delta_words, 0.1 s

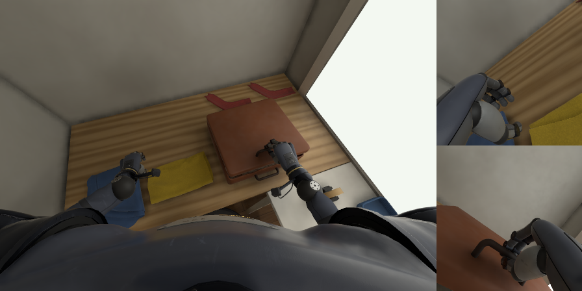R 210 612 298, -21 76 62, -25 -65 71, 0, tips 15 40 123, 24 52 124, 5 50 124, -10 42 56, -22 42 51. L -330 682 252, -6 98 19, 33 20 -92, 36, tips 15 -21 124, 21 -73 125, 4 -73 125, -13 -73 122, -28 -75 109. Base. Head 0 63. Camera 1588, 0 89 45, 100 0 0

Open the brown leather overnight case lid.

R up 6 away 1 tipnear 1t502516493i497490496m500495497r500499501l501500500 L right 0 close 1t500500500i500501500m500501500r500500500l500500500 B500500500
